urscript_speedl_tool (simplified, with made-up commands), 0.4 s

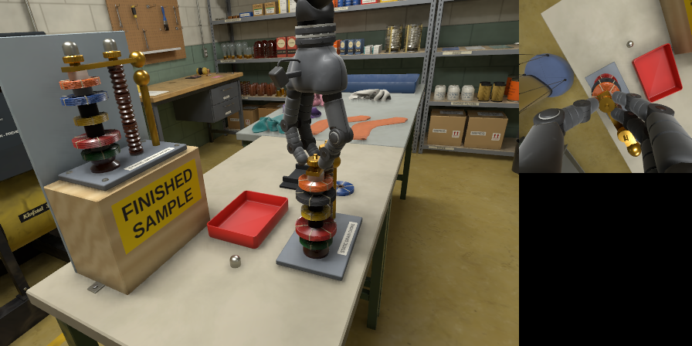R 83 204 516, 0 100 1, -53 0 85, 20, tips 0 -22 177, 15 20 178, -15 20 178. Base. Camera 1306, -3 41 91, 100 8 0

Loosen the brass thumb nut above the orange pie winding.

speedl(in_tool([0.003, 0.001, 0.000, -0.02, 0.01, 1.50]), a=5)
rq_move(204)
set_thumb([0.000, -0.012, 0.001])
set_index([0.000, 0.013, 0.001])
set_middle([0.000, 0.011, 0.001])
set_base([0.000, 0.000, 0.000])
